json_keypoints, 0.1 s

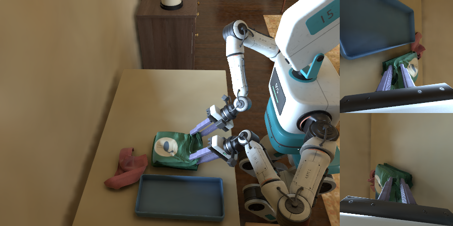R 472 58 817, 74 9 -67, -67 2 -74, 28. L 472 193 818, 73 -11 -67, 67 -1 74, 29. Base. Camera 495 863 1790, 8 -69 -72, -100 -6 -5
{"right": {"points": [383.2, 46.4, 897.8, 487.5, 57.4, 835.0, 455.5, 58.1, 799.8]}, "left": {"points": [384.3, 206.5, 898.2, 488.7, 192.6, 835.8, 456.0, 193.1, 799.9]}, "base": [0.0, 0.0, 0.000]}

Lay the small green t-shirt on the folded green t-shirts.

{"right": {"points": [371.1, 46.3, 903.6, 471.5, 57.5, 834.6, 437.2, 58.3, 801.3]}, "left": {"points": [372.8, 206.9, 904.6, 472.8, 192.8, 835.2, 437.7, 193.2, 801.6]}, "base": [0.2, 0.0, 0.000]}
